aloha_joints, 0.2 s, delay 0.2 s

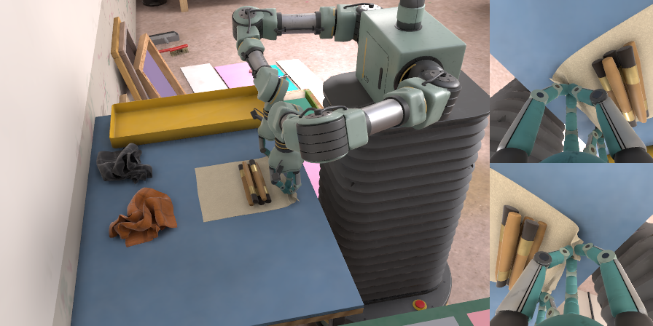R joints 94 15 -107 116 -120 88 75, 382 -19 31, -1 0 -100, -100 0 1, 3, tips 0 -3 147, 9 8 147, -11 7 142. L joints 102 31 -119 126 -118 78 72, 382 130 31, 0 0 -100, 100 0 0, 0, tips 0 1 146, 4 -9 147, -9 -5 141. Torso joints 311. Base. Camera 619 1151 961, -10 -78 -62, -98 16 -5
[1.773, 0.542, -2.077, 2.199, -2.055, 1.356, 1.254, 0.00, 0.000, 0.001, 0.146, 0.004, -0.009, 0.147, -0.009, -0.005, 0.141, 1.636, 0.269, -1.876, 2.029, -2.087, 1.527, 1.312, 0.02, 0.000, -0.003, 0.147, 0.009, 0.008, 0.147, -0.011, 0.007, 0.142, 0.311, 0.000, 0.000, 0.000]

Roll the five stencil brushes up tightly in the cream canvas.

[1.777, 0.543, -2.073, 2.191, -2.039, 1.357, 1.239, 0.00, 0.000, 0.001, 0.144, -0.001, 0.000, 0.144, -0.017, -0.010, 0.145, 1.641, 0.269, -1.871, 2.021, -2.074, 1.532, 1.299, 0.03, 0.000, 0.013, 0.137, -0.011, -0.006, 0.133, -0.004, 0.003, 0.138, 0.311, 0.000, 0.000, 0.000]
